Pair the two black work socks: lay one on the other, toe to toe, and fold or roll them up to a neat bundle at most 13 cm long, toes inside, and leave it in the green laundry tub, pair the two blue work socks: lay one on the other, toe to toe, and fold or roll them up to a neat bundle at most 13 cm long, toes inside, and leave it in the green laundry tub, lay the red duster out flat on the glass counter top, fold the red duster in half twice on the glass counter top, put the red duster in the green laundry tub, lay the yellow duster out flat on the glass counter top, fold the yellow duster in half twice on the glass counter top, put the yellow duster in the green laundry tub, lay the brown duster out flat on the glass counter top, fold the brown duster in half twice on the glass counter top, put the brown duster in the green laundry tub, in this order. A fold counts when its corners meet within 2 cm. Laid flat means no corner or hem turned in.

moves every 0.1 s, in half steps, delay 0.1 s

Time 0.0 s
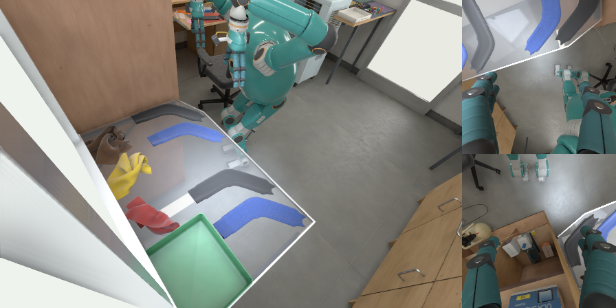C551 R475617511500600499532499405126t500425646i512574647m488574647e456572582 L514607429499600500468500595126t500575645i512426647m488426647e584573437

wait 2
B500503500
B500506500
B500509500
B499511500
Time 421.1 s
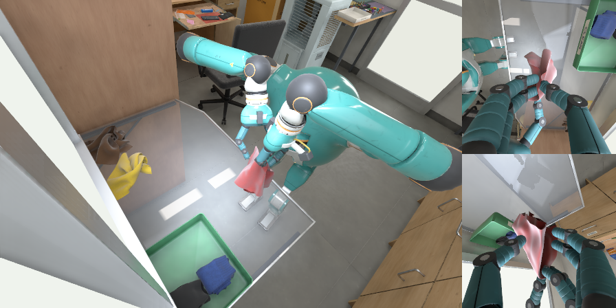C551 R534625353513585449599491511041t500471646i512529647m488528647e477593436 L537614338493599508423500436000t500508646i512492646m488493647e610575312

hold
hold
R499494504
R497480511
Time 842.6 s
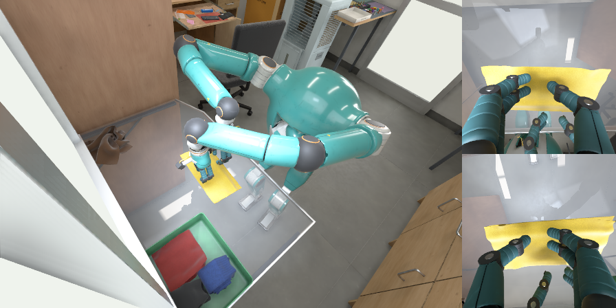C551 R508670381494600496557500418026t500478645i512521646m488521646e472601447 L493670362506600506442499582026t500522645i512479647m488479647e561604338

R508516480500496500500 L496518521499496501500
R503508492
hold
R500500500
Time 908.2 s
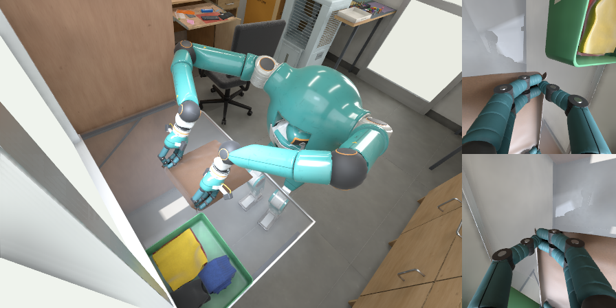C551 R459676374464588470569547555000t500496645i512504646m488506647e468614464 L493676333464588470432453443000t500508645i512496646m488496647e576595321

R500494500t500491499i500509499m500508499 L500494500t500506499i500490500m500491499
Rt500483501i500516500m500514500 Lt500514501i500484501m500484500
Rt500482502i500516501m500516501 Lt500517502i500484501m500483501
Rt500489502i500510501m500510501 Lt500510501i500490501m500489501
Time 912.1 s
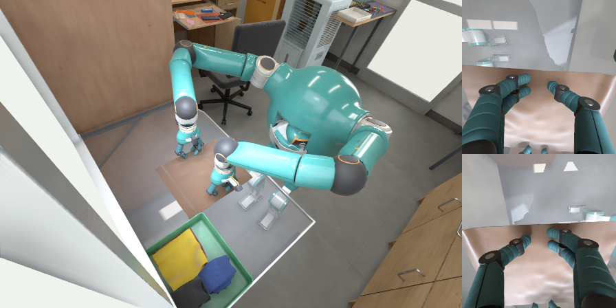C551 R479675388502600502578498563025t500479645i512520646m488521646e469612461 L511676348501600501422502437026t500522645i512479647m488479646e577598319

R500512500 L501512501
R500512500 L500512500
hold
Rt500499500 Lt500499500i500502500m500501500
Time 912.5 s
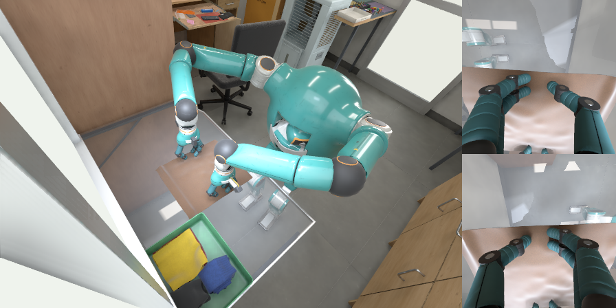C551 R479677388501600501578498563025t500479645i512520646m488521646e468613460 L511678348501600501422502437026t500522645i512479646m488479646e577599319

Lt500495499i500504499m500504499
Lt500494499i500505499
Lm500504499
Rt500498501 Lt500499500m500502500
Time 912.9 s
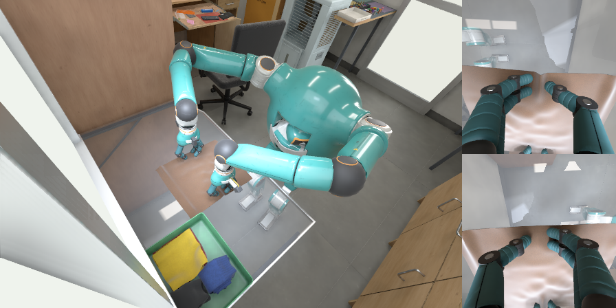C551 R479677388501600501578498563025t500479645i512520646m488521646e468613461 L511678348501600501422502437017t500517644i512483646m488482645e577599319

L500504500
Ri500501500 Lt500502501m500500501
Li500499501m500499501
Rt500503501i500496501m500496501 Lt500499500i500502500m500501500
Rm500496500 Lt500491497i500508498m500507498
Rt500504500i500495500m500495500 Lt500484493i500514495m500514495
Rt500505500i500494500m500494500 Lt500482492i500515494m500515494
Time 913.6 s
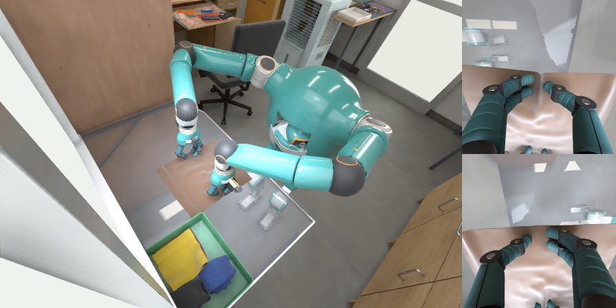C551 R479677388501600501578498563019t500481646i512517647m488518647e468613461 L511678348501600501422502437006t500511642i512488644m488487645e577599319

Rt500505500i500495500 Li500511496m500512496
Rt500504500i500495500m500495500 Lt500489495i500511496
Rt500504500i500495500m500495500 Lt500489495
Rt500504500i500495500m500495500 Lt500488495m500510496
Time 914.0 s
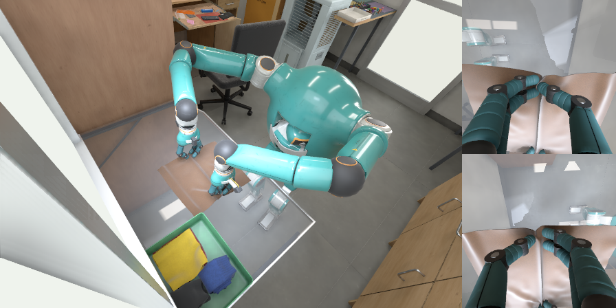C551 R479677388501600501578498563009t500486645i512512646m488513647e468613460 L511678348501600501422502437000t500506640i512492644m488493643e577599319

Rt500504500i500495500m500495500 Li500512495
Rt500504500i500496500m500495500 Lt500487494
Rt500504500i500496500m500495500 Lm500511495
Rt500504500i500496500m500495500 Lt500487493i500514494m500512495
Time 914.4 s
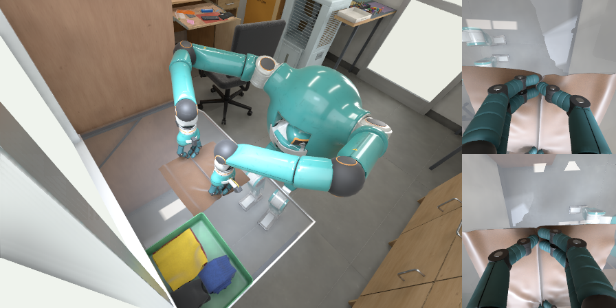C551 R479677388502600501578498563000t500491645i512506646m488507646e468613460 L511678348501600501422502437000t500505641i512492644m488493644e577599319

Rt500505500i500496500m500495500
Rt500502499i500499500m500498499
Rt500512494i500492496m500490495 Lt500486493
Rt500521489i500485493m500483492
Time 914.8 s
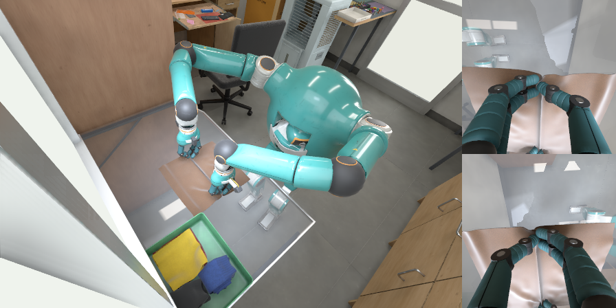C551 R479677388502600501578498563000t500492646i512503646m488505647e468613461 L511678348501600501422502437000t500505641i512492645m488493644e577599319

Rt500525486i500483491m500480490
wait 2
Lm500513494
hold
R499502501 L500498500
R500496503 L500492500
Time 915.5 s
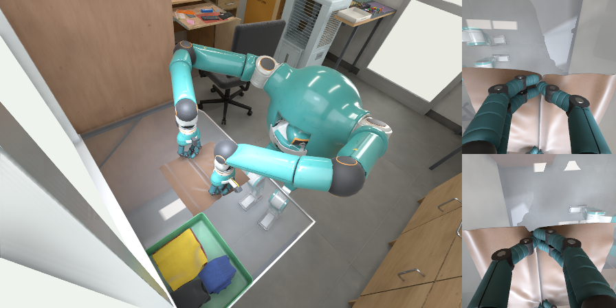C551 R479677388502600501578498563000t500494645i512499645m488505647e468613460 L511678348501600501422502437000t500505642i512492645m488493645e577599319

R500490503e501488501 L500486500
R500482503t500521487 L503482500
R501476501501500499500 L504476501
R503472503 L504472501
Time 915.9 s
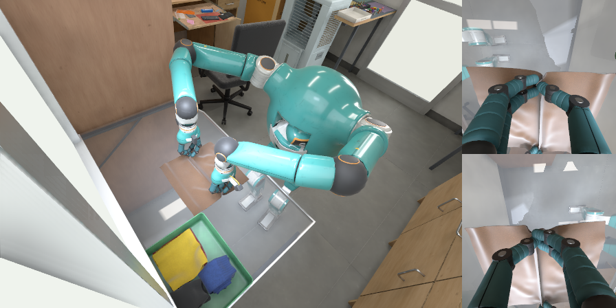C551 R479674388502600501578498563000t500495645i512497644m488505647e469611461 L512675348501600501422502437000t500505642i512492645m488493645e577598319

R501470504501500499500 L503470503501500499500
R503468506501500499500 L503468503503500497500
R503476503 L503476500
R501490501
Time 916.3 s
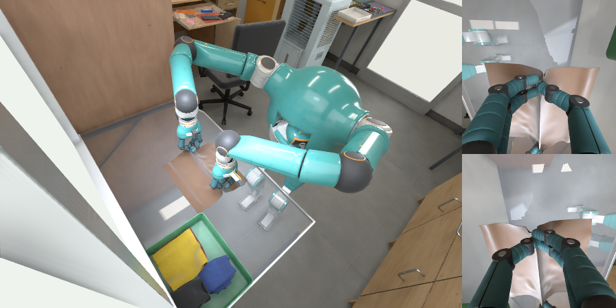C551 R480668389503600502578496563000t500495645i512497644m488505647e469608461 L512668349502600503422503437000t500505642i512492645m488493645e579594319

hold
L500500500
hold
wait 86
R511478511504500496500 L513480510501500496500
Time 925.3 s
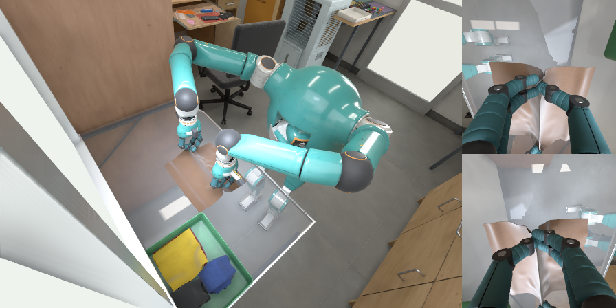C551 R480667389503600502578496563000t500496645i512497644m488504647e469608461 L512668349502600503422504438000t500505642i512492645m488493645e579594319

R523456520507500493500 L527456521504498493500
R528446525507500493500 L534444525506498491500
R530448527507500493500 L533448524506498491500
R528448525507500490500 L533448524507498490500
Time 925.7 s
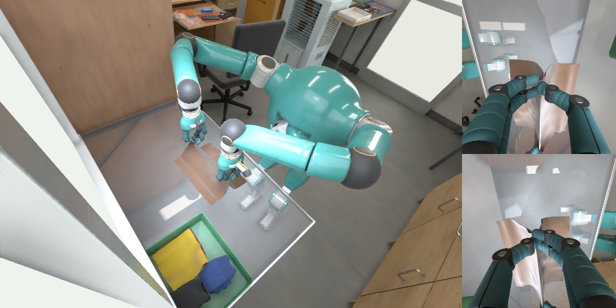C551 R485659393508600506577490563000t500496645i512497644m488504647e470606462 L518659354507600506423509437000t500505642i512492645m488493645e581591319

R528448525507498490500e507474504 L533448524507500490500i500515493
R530448527508498491500 L534450525507500490500e516472504
R535454530508500491500 L538454527507498490500
R538460532508500491500 L543460531507498490500
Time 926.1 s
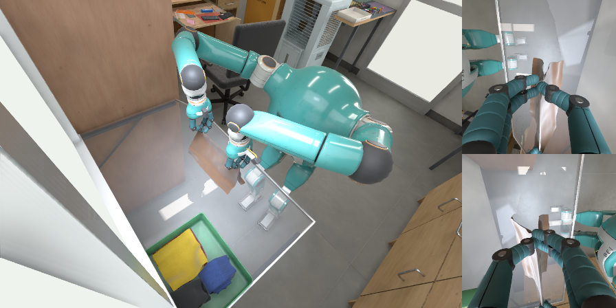C551 R492648399514598511576482563000t500496645i512497644m488504647e471601464 L525648359513599511424517437000t500505642i512492645m488493645e583585320

R541468535508500491500 L545466534507500490500
R545474539507500490500 L548472537507500490500
R547476541507500490500 L550476538507500490500
R548476542510500490500 L551478539507500490500
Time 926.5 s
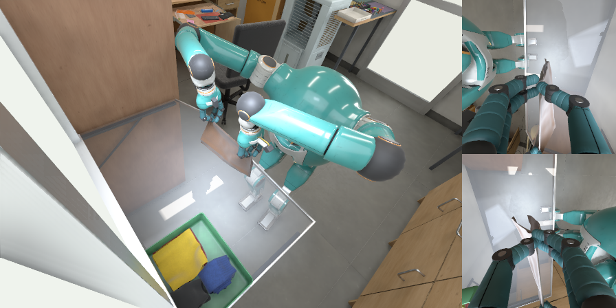C551 R503641407521596517574473562000t500496645i512497644m488505647e472598468 L536641368520597517426526438000t500505642i512492645m488493645e588581319

R547478541510500490500e507484516 L551478537507500490500
R548482539510500490500 L551482537508500489500
R550488541508500491500 L550488538508500489500
R547498541507500490500 L548498537507500490500
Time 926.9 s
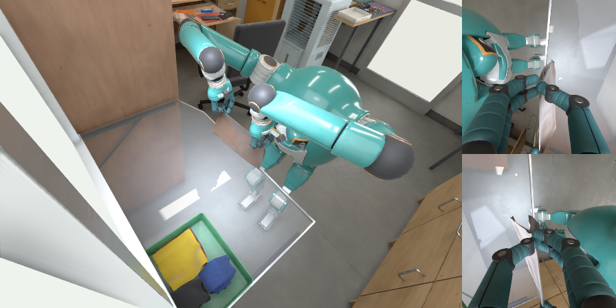C551 R512637415526594522572466560000t500496645i512497644m488505647e473596471 L545637376526594522428534440000t500505642i512492645m488493645e590579319

R544508538507500490500 L547508535507500490500
R540520534508500491500 L544520532507500490500
R534530531508500491500 L538530527507500493500
R526542523 L527542518506500494500e497512494
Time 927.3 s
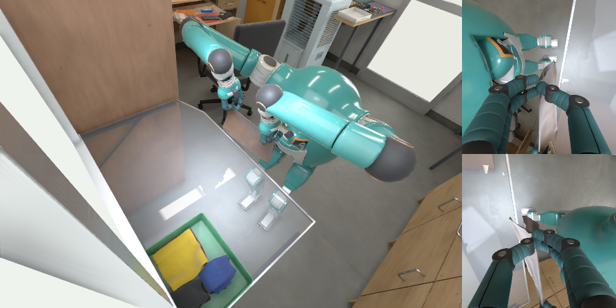C551 R521640422532591527570459558000t500496645i512497644m488505647e473596474 L554640383531591526430541442000t500505642i512492645m488493645e591580318

R516552516504500496500 L517550511
R503556506 L506556503
R493554496e494512503 L497554494501500499500
R482546487e496510496 L486546483
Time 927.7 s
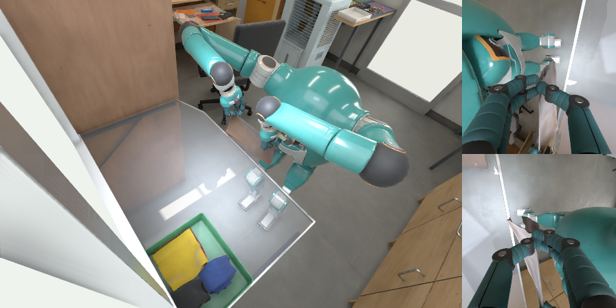C551 R523652424534589529569455557000t500496645i512497644m488505647e472601475 L556652385533590528431544442000t500505642i512492645m488493645e588585316

R473536479 L476536476
R465528473 L467528470
R460522469 L460522466
R457518466 L459518465
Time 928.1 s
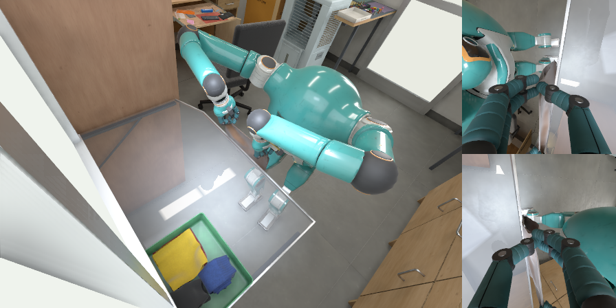C551 R518657419534589529569455557000t500496645i512497644m488505647e471603472 L551657380534590529431544443000t500505642i512492645m488493645e587589315

R457518466 L460518463
R456520468 L459520465
R456520468 L459520465
R457520466499500501500 L459522465
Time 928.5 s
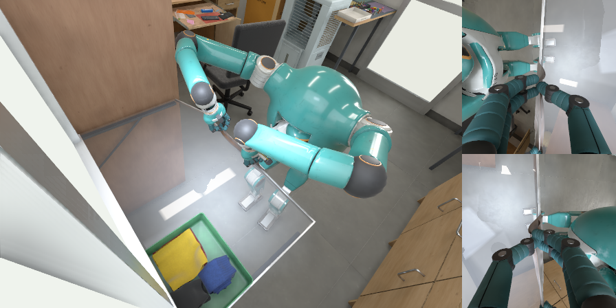C551 R509661412534589529568455557000t500496645i512497644m488505647e470606468 L542661373534590529431544443000t500505642i512492645m488493645e584593315

R457522466e497508475 L457522463
R457522466 L457522463499500501500
R456522465 L457522463
R455524466499500501500 L457522463
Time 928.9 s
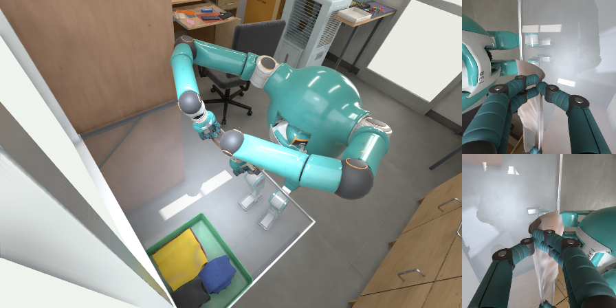C551 R499666404534589529569455558000t500496645i512497644m488505647e469610460 L532666364533590528431544442000t500505642i512492645m488493645e579599317

R455524466 L456522465499500501500
R456520468499500504500 L457522466
R459520468 L460520466
R462518470 L463518466497500503500
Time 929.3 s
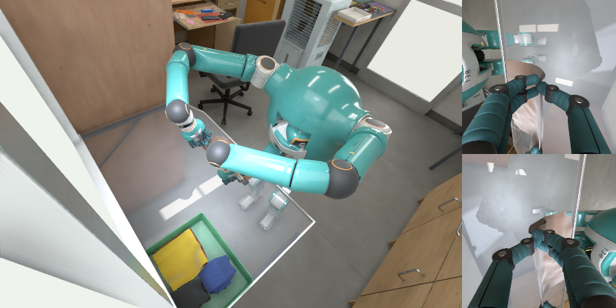C551 R490670396533590528569457558000t500496645i512497644m488505647e469613454 L523670357533590528431543442000t500505642i512492645m488493645e574604320

R463514472e501506473 L465514470
R465512473e501502473 L466512472e480508523
R467510473499500501500 L466512472e476512524
R467510473 L467510473
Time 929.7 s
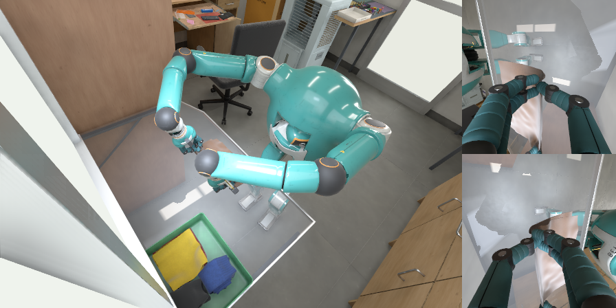C551 R483672391533590528569457558000t500496645i512497644m488505647e469614450 L516672352532591527430542442000t500505642i512492645m488493645e571606323

R466512475 L469512475499500501500
R466510475 L467510473
R469510475500500503500 L467510473
R469510475 L467510473
